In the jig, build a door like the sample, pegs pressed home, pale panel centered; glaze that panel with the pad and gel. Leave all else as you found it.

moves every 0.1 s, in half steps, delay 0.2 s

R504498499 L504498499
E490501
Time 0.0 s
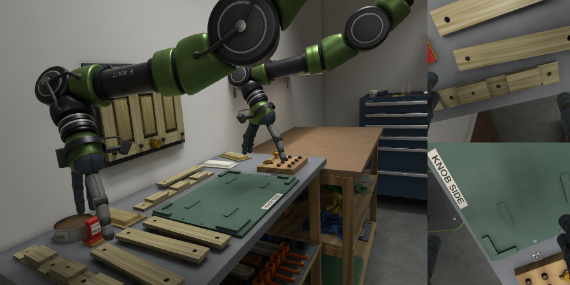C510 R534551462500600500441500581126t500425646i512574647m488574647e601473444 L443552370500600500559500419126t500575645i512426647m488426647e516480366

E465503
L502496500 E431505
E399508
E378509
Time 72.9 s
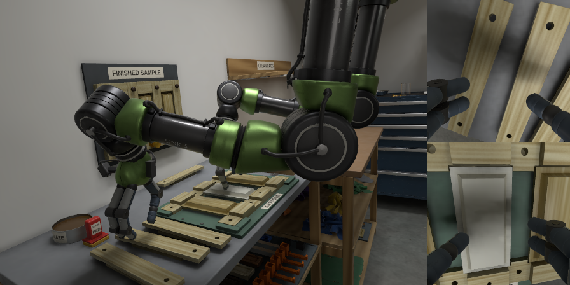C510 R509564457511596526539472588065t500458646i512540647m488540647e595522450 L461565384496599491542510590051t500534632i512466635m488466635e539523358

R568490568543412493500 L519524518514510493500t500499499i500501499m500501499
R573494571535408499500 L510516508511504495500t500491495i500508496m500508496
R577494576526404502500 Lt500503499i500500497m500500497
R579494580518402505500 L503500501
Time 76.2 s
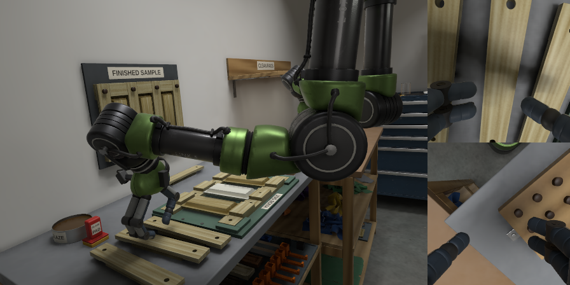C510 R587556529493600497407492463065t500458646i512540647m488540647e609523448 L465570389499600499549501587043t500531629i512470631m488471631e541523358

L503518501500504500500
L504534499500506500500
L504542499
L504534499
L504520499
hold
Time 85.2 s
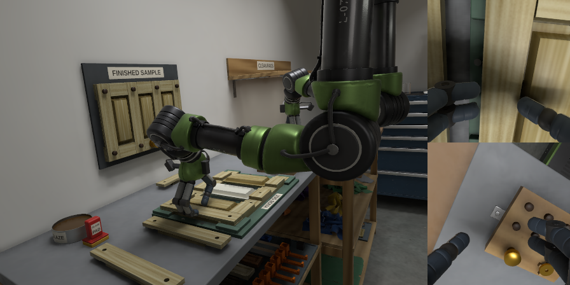C510 R575556537500600500501500400065t500458646i512540647m488540647e611523444 L485574419500600501555499583036t500527628i512474631m488474631e547523357

L474468424497500499500t500501501
L465482403497500499500
L468502411496500501500
L478518433
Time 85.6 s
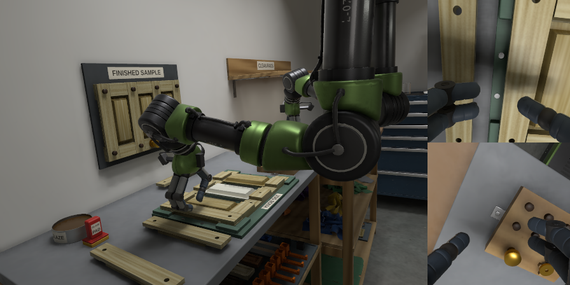C510 R575556537499600500501500400065t500458646i512540647m488540647e611523444 L480568409500600500555500583037t500527629i512474631m488474631e548523356

L489520462
hold
hold
hold
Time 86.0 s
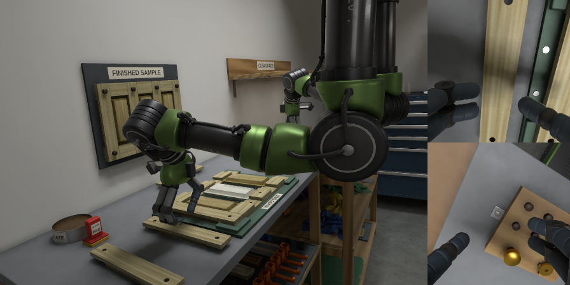C510 R575556537500600500501500400065t500458646i512540647m488540647e611523444 L477570400499600499555501583037t500528629i512474631m488474631e549523356

L501516502t500503500i500497500m500497500
L499532503500502500500
L499540503
L498534501
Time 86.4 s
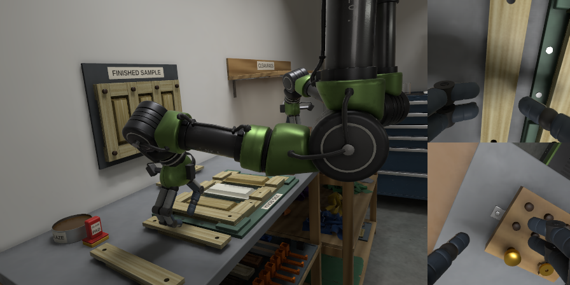C510 R575556537500600500501500400065t500458646i512540647m488540647e611523444 L477572400499600499555502583039t500529629i512472631m488472631e549523356

L500520500
hold
hold
hold
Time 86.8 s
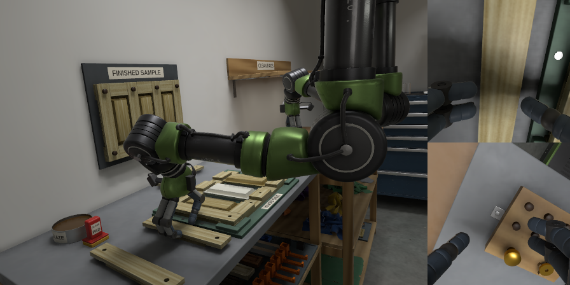C510 R575556537500600500501500400065t500458646i512540647m488540647e611523444 L477577400499600499556501583043t500530629i512471631m488471631e548523356

L502500499t500496500i500505500m500504500
Lt500488500i500512500m500512500
Lt500488500i500512500m500512500
Lt500498499i500502499m500502499
Lt500499497i500501497
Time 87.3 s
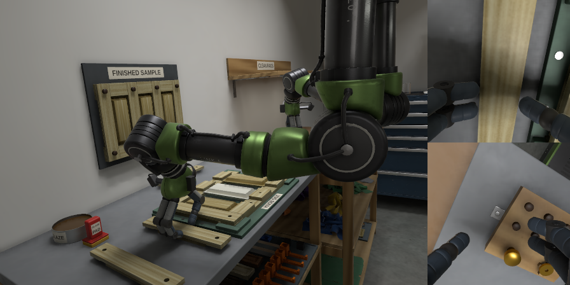C510 R575556537500600500501500400065t500458646i512540647m488540647e611523444 L477578400499600499556501583033t500526630i512475632m488475631e548523356

hold
L502502499t500495499i500505499m500504499
hold
Lt500496500
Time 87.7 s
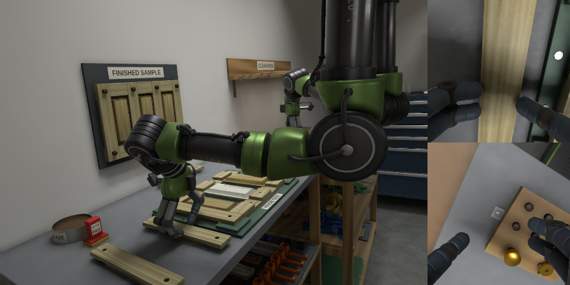C510 R575556537500600500501500400065t500458646i512540647m488540647e611523444 L477577400499600499556501583032t500525628i512476630m488476630e548523356

Li500504499
hold
Lt500497499
hold
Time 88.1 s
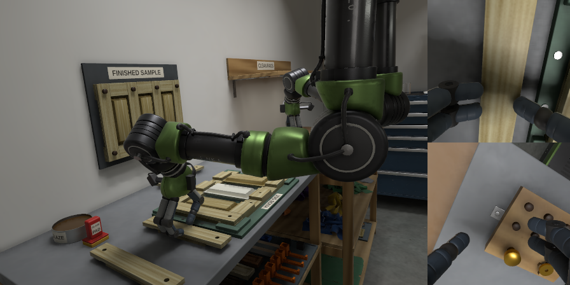C510 R575556537500600500501500400065t500458646i512540647m488540647e611523444 L477577400499600499556501583029t500523628i512477631m488477631e548523356

Lt500496498i500505498m500504498
hold
hold
Lt500495499i500507498m500506498
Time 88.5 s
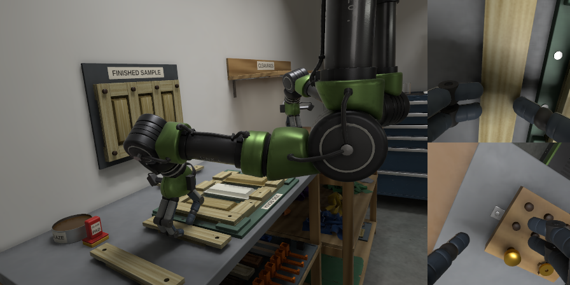C510 R575556537500600500501500400065t500458646i512540647m488540647e611523444 L477577400499600499556501583029t500523628i512477631m488476631e548523356

hold
Lt500494498i500507497m500507497
L502502499
Lt500492497i500508497m500507497
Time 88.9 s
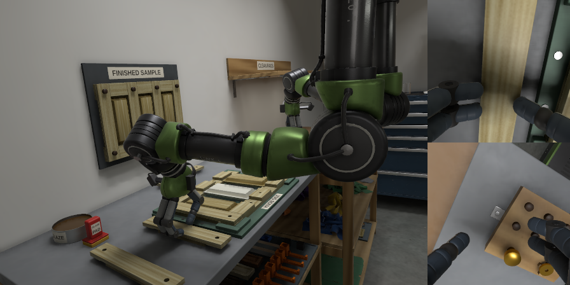C510 R575556537500600500501500400065t500458646i512540647m488540647e611523444 L477577400499600499556501583029t500523628i512477631m488477631e548523356

hold
Lt500491496i500509497m500508497
hold
L502500499
L502490499t500489495i500510496m500509496
L503474501
L508442509t500488494i500511495m500510496
L516418525
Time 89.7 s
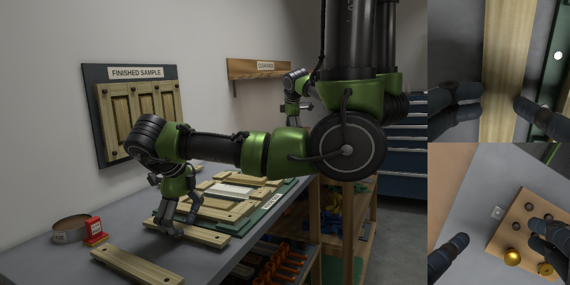C510 R575556537500600500501500400065t500458646i512540647m488540647e611523444 L477576400499600499556501583029t500523628i512477631m488477630e548523356

L537422564501500502500
L557446601t500486493i500512495m500511495
L572474627
L576490637502498499500
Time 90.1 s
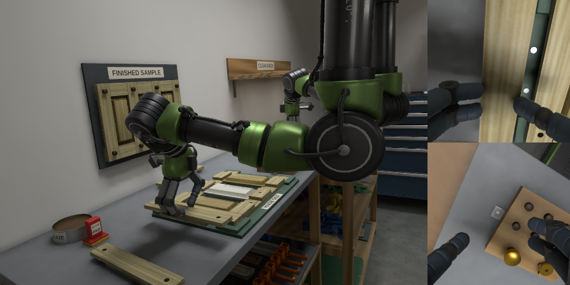C510 R575556537500600500501500400065t500458646i512540647m488540647e611523444 L479565405499600499556502583029t500523628i512477631m488477631e548523356

L577504639503498498500t500485492i500513494m500513494
L574518631
L555536598504498499500t500484491i500514494
L533550557
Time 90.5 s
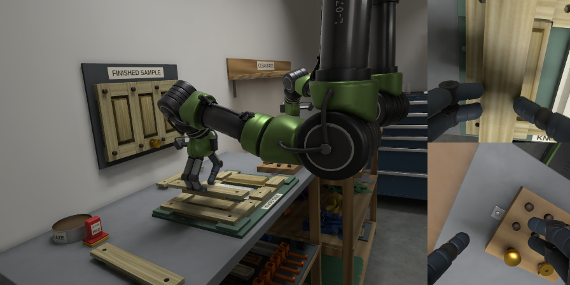C510 R575556537500600500501500400065t500458646i512540647m488540647e611523444 L492563428499600499555502583029t500523628i512477631m488477630e546523358

L515540523t500483490i500515493m500514493
L506522506
hold
Lt500481489i500516492m500515493
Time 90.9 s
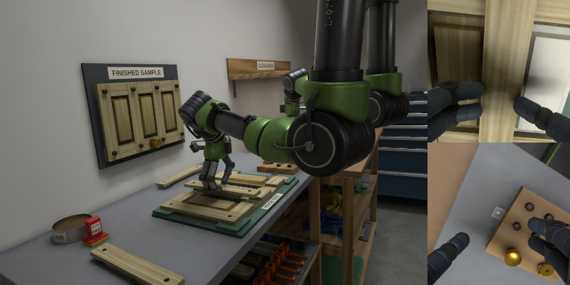C510 R575556537500600500501500400065t500458646i512540647m488540647e611523444 L499569441499600500555501584029t500523628i512477631m488477630e545523360

hold
Lt500481488i500517492m500516492
L497500499502502499500
L497502499t500480488m500517492
L497506499t500479487i500518491
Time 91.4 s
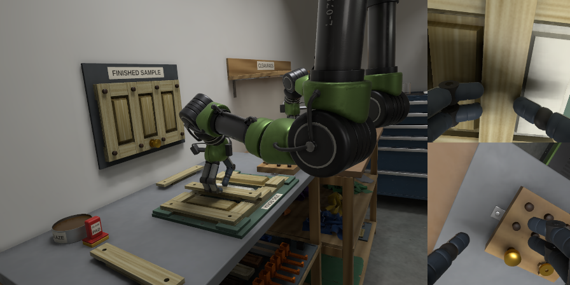C510 R575556537500600500501500400065t500458646i512540647m488540647e611523444 L499570441499600500555500584029t500523628i512477631m488477630e545523360

L498508497
L498508497t500478486i500519491m500518491
L499506498
L503504501
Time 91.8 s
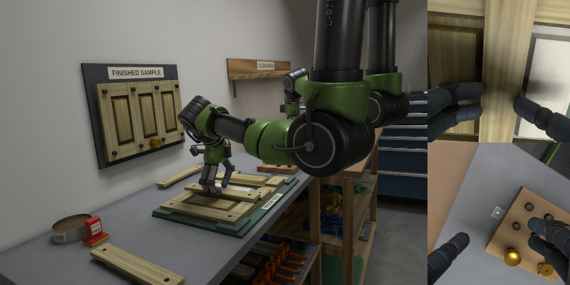C510 R575556537500600500501500400065t500458646i512540647m488540647e611523444 L499572441500600501555499583029t500523628i512477631m488477630e545523361

L504502502
L506502501
L505502497
L502502496
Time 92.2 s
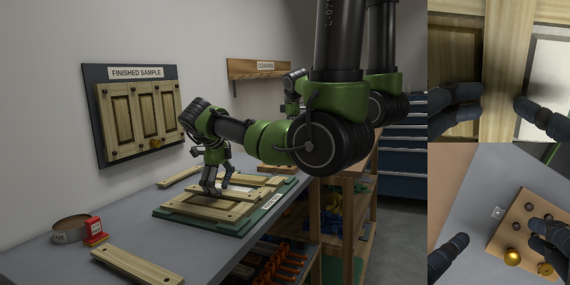C510 R575556537500600500501500400065t500458646i512540647m488540647e611523444 L499572442500600501555499583029t500523628i512477631m488477630e545523361

L501502494
hold
hold
L499500498
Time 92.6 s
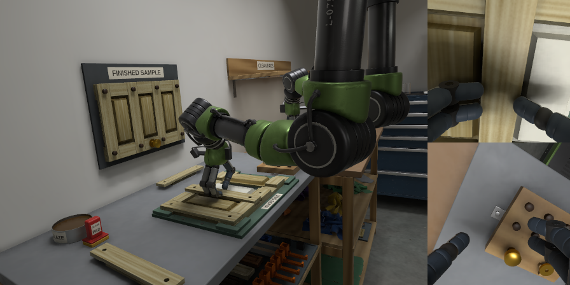C510 R575556537500600500501500400065t500458646i512540647m488540647e611523444 L499573442499600501555499583029t500523628i512477631m488477631e545523360

hold
hold
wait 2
L502500499
L502504499
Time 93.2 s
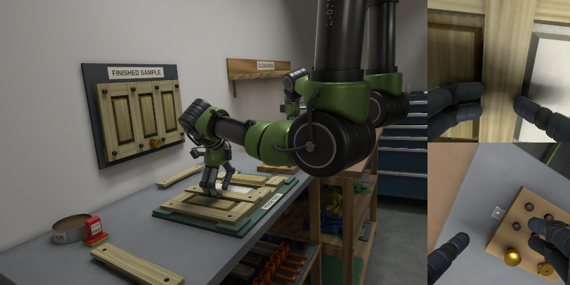C510 R575556537500600500501500400065t500458646i512540647m488540647e611523444 L499573442500600501555499583029t500523628i512477631m488477631e545523360

L502508499
L502510499
hold
L501504497
hold
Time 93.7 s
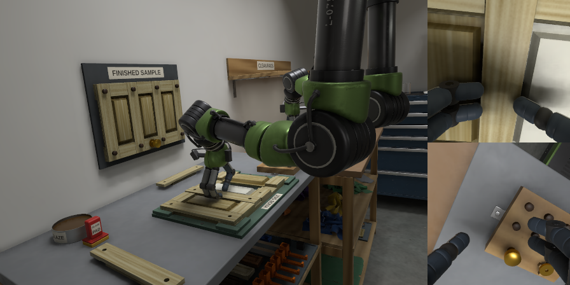C510 R575556537500600500501500400065t500458646i512540647m488540647e611523444 L499575442500600501555499583029t500523628i512477631m488477631e545523360

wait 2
Rt500495501i500505501m500505501
Rt500484502i500516502m500516502
Rt500477502i500525501m500525501
Rt500474499i500524499m500524499
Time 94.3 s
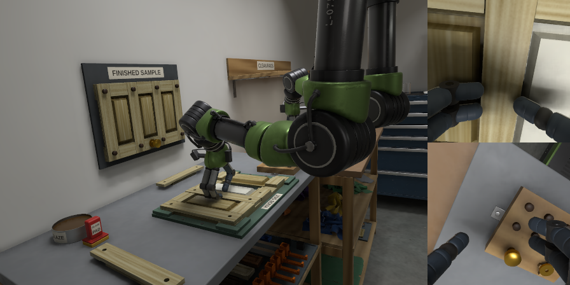C510 R575556537499600500501500400075t500453647i512546648m488546648e611523444 L499575442499600501555500583029t500523628i512477631m488477630e545523360

Rt500480498i500520498m500520498
hold
hold
hold
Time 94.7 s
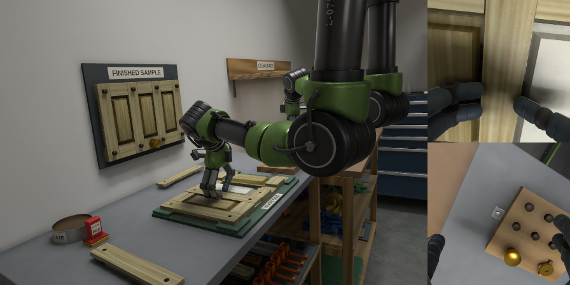C510 R575556537499600500501500400126t500427646i512571647m488571647e611523444 L499575442499600501555500583029t500523628i512477631m488477630e545523360

L501498497500500500500
hold
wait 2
R478490488500494500500t500503500i500497500m500497500 Lt500480488i500517491m500516492
R452484479500486500500t500511500i500489500m500489500 L502500499t500491496i500508497m500507497
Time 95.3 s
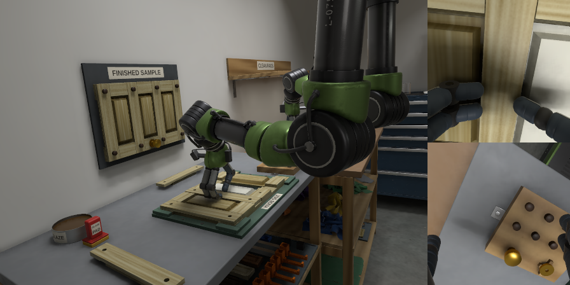C510 R575556537500600500501500400126t500424646i512574647m488574647e611523444 L499575442499600500555500583029t500523628i512477631m488477631e545523360

R414488463500474500500t500509503i500493502m500493502 Lt500501500i500499500m500499500
R385498453500466500500t500500499i500500499m500500499 Lt500502500i500498500m500498500
R366508445500462500500t500502499i500498499m500498499 Lt500503500i500497500m500497500
R357512443500460500500t500500498i500499499m500499499 L499496498i500497500m500497500
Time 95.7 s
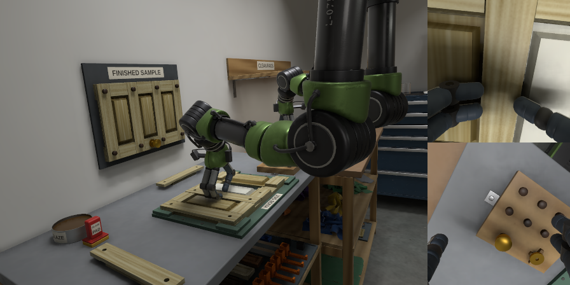C510 R562554532500600500514500401117t500433647i512567648m488567648e611523446 L499575442499600500555500583029t500523628i512477631m488477630e545523360

R356514441500460500500t500503499i500497499m500497499 L502484499493500504500
R356514441499458503500t500503501i500497501m500497501 L501466497484502513500i500497501m500498501
R356514441499458503500t500520503i500485502m500485502 L495448484469516523500t500501500i500498500m500499500
R357514443499458503500t500502500i500499500m500499500 L483440463459534532500t500501501i500499500
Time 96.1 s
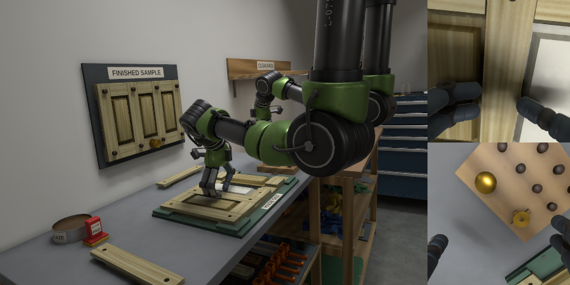C510 R537557523501600501537500407113t500434646i512564647m488564647e606523451 L499572442497600497555504583035t500526628i512474631m488474630e544523361

R357512443498460501500t500508501i500494501m500494501 L473452437456556539500t500501501
R356512441498460501500t500491497i500506498m500506498 L462468417461572542500t500501501
R356512441498460501500t500494498 L456482400468584543500
R356514441499458503500 L452488390478588539500
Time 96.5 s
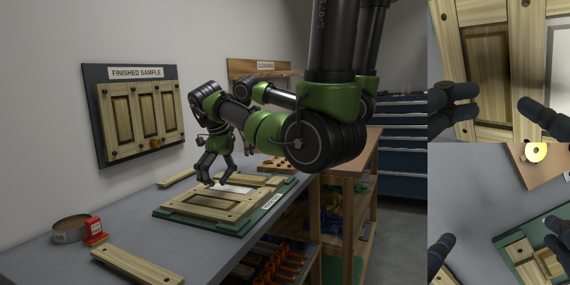C510 R512559513501600500559499419099t500442647i512558648m488558648e595522456 L494564432471593478571536560037t500527629i512473631m488474630e544523363

R359514442499458503500 L448490381485592532500
R366516445501460502500i500501500 L447490379492596524500
R392518456501470502500 L444488381497596517500
R423522470499478503500 L445488383499594513500
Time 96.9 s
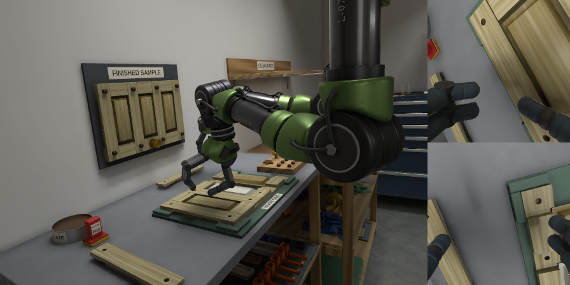C510 R490562504501600500575499434109t500436645i512563646m488563646e584519459 L485562416446584490582555518037t500527629i512473631m488474630e551523353

R459518484499488503500 L445490388499592510500
L447490391501590509500
L446490392502590506500
R502500499 L443488391501588504500
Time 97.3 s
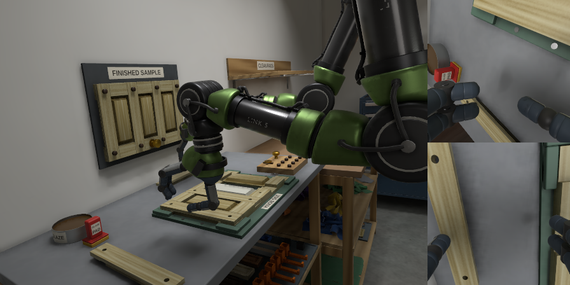C510 R477565499500600500583500444109t500436645i512563647m488563646e573515461 L474560394445579527572561467037t500527630i512473631m488474630e567521346

L440488386499590503500
L436488381499594503500
L434488381493596500500
L437486386481594496500
